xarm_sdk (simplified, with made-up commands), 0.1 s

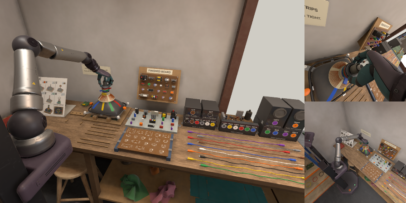R 686 0 254, 0 2 -100, 62 -78 -2, 43, tips 16 17 124, 24 74 125, 6 74 125, -10 42 56, -22 42 51. Base. Camera -336 -544 708, 87 16 -46, 20 -98 3
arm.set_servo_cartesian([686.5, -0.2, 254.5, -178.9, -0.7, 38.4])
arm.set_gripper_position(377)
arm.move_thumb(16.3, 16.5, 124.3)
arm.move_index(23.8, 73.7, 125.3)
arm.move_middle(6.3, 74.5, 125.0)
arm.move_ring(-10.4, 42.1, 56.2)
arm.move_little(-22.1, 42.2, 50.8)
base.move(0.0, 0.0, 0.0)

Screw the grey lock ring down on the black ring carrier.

arm.set_servo_cartesian([687.0, 1.2, 254.6, -179.8, -0.2, 3.2])
arm.set_gripper_position(245)
arm.move_thumb(17.0, 36.3, 120.2)
arm.move_index(22.5, 64.4, 123.2)
arm.move_middle(6.1, 64.1, 122.1)
arm.move_ring(-10.1, 41.9, 56.5)
arm.move_little(-21.7, 42.2, 50.6)
base.move(0.0, -0.1, 0.0)
